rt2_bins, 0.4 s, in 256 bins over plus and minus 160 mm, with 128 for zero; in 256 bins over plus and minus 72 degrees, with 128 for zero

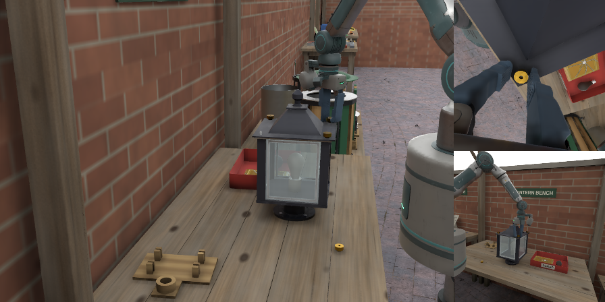R 436 -370 303, 0 0 -100, 82 -58 0, 32. Base. Camera 169 1271 684, 34 -90 -29, -94 -35 -1

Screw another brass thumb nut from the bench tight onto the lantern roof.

0 128 138 128 127 128 217 163 128 128 128
